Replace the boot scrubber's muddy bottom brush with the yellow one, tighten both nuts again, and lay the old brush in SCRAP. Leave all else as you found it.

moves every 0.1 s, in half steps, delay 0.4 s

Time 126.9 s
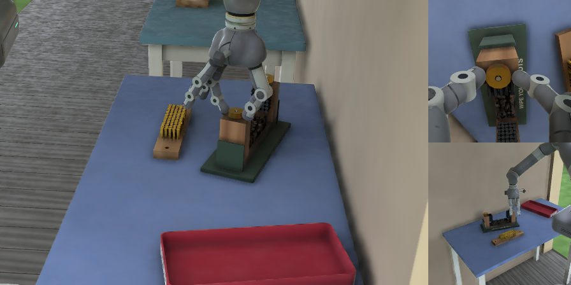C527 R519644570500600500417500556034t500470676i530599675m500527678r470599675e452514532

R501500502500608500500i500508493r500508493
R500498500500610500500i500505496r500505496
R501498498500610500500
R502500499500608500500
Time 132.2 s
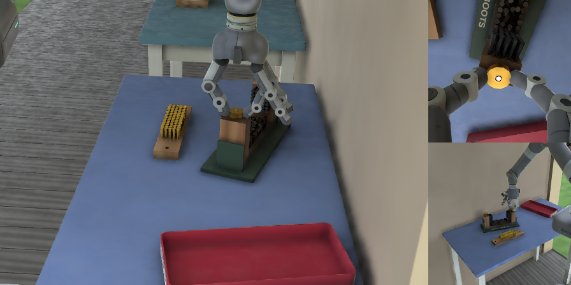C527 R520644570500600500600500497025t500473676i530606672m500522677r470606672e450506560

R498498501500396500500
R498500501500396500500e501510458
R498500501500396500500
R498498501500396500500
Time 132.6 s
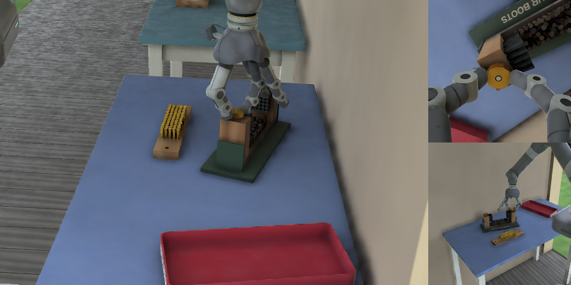C527 R520644570500600500572500569025t500473676i530606672m500522677r470606672e451507552

R498500501500396500500
R498500501500396500500
R498498499500396500500
R498500499500396500500
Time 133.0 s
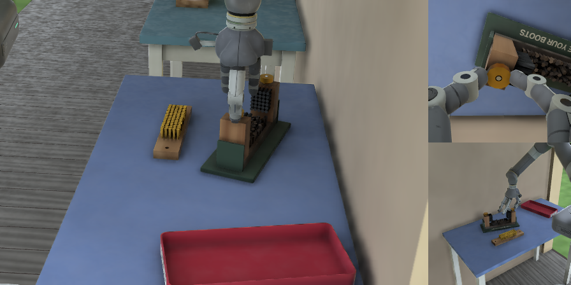C527 R519644571500600500499500600025t500474676i530606672m500522677r470606672e451509543

R499500498500414500500
R500498500500454500500
hold
hold
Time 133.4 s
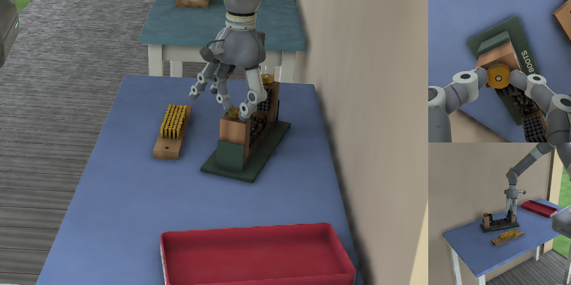C527 R519644570500600500427500569025t500474676i530606672m500522677r470606672e451511536

Rt500512496i500502499m500482494r500502499
Rt500505499i500501500m500492498r500501500
R500500500500500500500t500499500m500501500
R498500501500506500500t500498500m500502500
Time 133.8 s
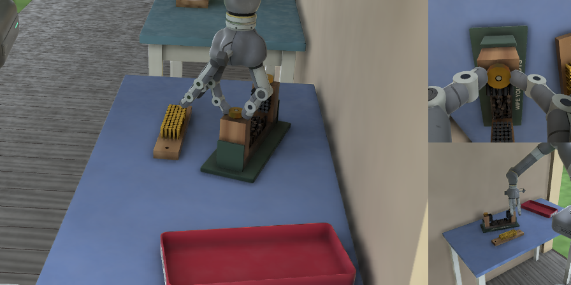C527 R519644570500600500410500544025t500474676i530606672m500522677r470606672e452513533

R498500501500544500500t500497500m500503500e499486527
R500500500500586500500t500496500m500503500
R502498501500604500500t500495500i500508494m500505500r500508494
R500500500500608500500t500497500i500507495m500505500r500507495
R502500499500610500500i500513490r500513490
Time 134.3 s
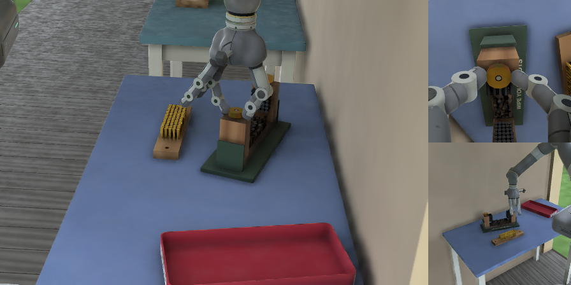C527 R519644570500600500413500550029t500471676i530606672m500524678r470606672e452513533

R500500500500610500500
R502500499500608500500
R502498499500608500500
R502498499501610502500r500505496
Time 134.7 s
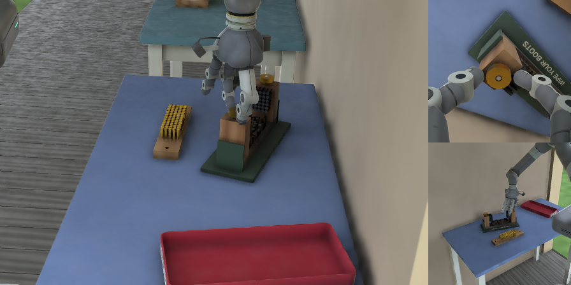C527 R519644570500600500475500597039t500467676i530608670m500529678r470608670e451509541

R500500500500612500500r500505496
R499500498500614500500r500505496
R499500498500614500500r500505496
R499500498500614500500r500505496
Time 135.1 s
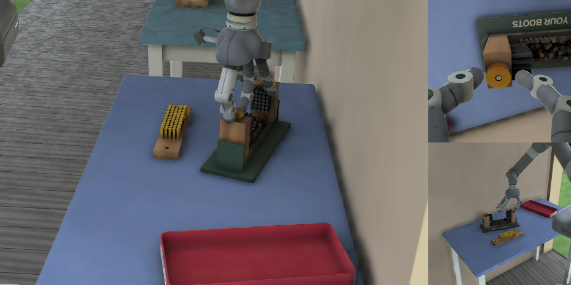C527 R520644571500600500556500583040t500467676i530614666m500530678r470614666e451507550

R500500500500614500500r500505496
R499500498500614500500r500505495
R499500498500614500500
R499500498500614500500r500504496
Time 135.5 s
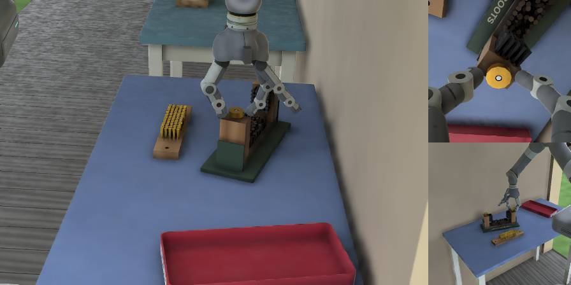C527 R520644570500600500598500520040t500467676i530615666m500530678r470618663e450506558

R498500501500614500500
R498500501500614500500
R498500501500614500500
R498500501500614500500
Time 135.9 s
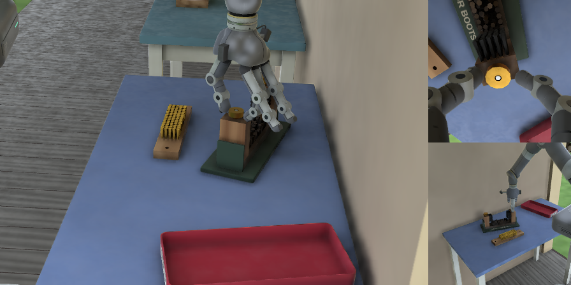C527 R520644570500600500570500429040t500467676i530615666m500530678r470620661e449505568

R498500501500614500500r500505496
R498502501500614500500
R498502501499614502500r500503497
R500500500498614501500
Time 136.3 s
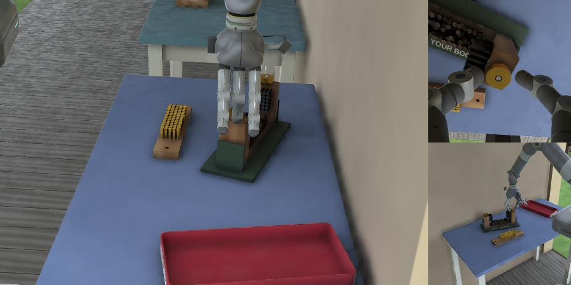C527 R519644570500600501489501401040t500467676i530615666m500530678r470621660e448506578

R501500502500614500500
R499500502500588500500
R500500500500540500500
hold
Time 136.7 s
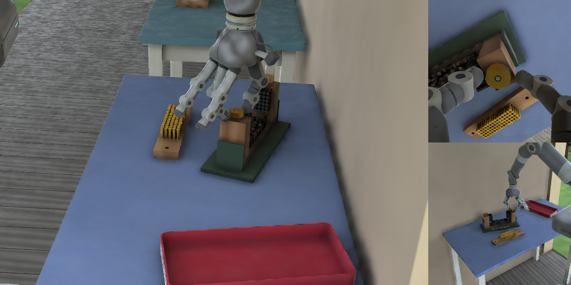C527 R519644570500600500416500446040t500467676i530615666m500530678r470625657e448510589

hold
hold
Rt500505500i500510491m500492500
R499500498m500490500
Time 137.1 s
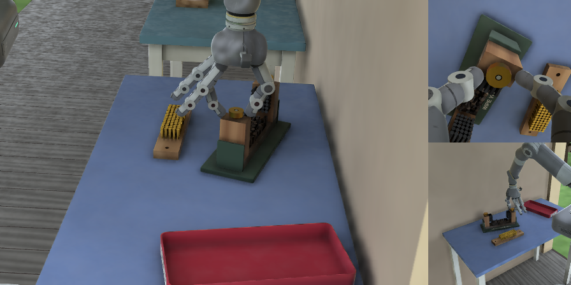C527 R519644570500600501400500494040t500467676i530615666m500530678r470625657e447513597

Rt500505500m500495500
Rt500505500m500496500
Rt500501500m500498500
R500500500498498501500t500506498i500504496m500490497r500497503
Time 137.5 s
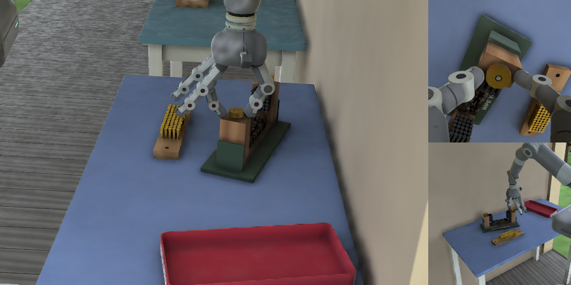C527 R519644570500600501400500493034t500469676i530617664m500527678r470625657e447513597

R500500500500486500500t500511496i500501500m500482493r500493506e501494489
R500500500500470500500t500514495i500496503m500478491r500493506
R499498498500438500500i500494505r500492506
R499498498500410500500t500514496i500492506m500478492r500492506
R499498498500398500500t500514495i500492505m500479492r500492506
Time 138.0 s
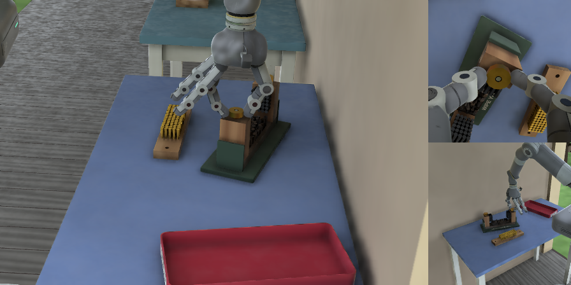C527 R519644570500600500400500493027t500472676i530619662m500522678r470624657e447513597

R499498498500396500500i500494504r500492505
R502498499500396500500i500494503r500492505
R500498500500398500500i500493504r500492505
R500498500502398499500r500492505
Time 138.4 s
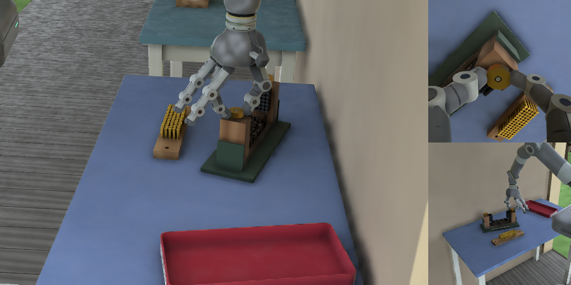C527 R519644570500600500413500450024t500473676i530613667m500521677r470615665e447510591

R500498500502396499500i500494503
R500498500500396500500
R500498500500398500500
R500498500501398502500i500496502
